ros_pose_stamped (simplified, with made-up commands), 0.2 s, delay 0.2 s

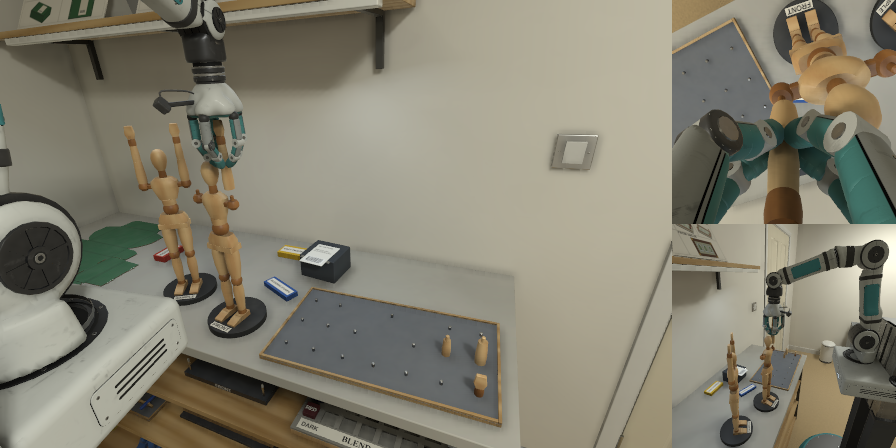R 501 17 427, -1 0 -100, 100 7 -1, 13, tips 0 -13 146, 13 -4 146, 9 12 146, -9 13 146, -14 -5 146. Camera -141 -408 600, 88 26 -41, 26 -96 -4
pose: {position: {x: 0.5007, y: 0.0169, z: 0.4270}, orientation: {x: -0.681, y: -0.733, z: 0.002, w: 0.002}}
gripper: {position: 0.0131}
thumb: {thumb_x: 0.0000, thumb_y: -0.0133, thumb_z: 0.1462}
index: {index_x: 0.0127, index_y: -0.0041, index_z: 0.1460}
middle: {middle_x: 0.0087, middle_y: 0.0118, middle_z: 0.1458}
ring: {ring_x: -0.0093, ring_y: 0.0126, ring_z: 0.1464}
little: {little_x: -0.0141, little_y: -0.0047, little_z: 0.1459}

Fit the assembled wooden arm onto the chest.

pose: {position: {x: 0.5009, y: 0.0151, z: 0.4272}, orientation: {x: -0.681, y: -0.733, z: 0.002, w: 0.002}}
gripper: {position: 0.0000}
thumb: {thumb_x: 0.0000, thumb_y: -0.0030, thumb_z: 0.1406}
index: {index_x: -0.0013, index_y: -0.0008, index_z: 0.1379}
middle: {middle_x: 0.0015, middle_y: 0.0009, middle_z: 0.1387}
ring: {ring_x: -0.0001, ring_y: -0.0005, ring_z: 0.1371}
little: {little_x: -0.0010, little_y: 0.0021, little_z: 0.1379}
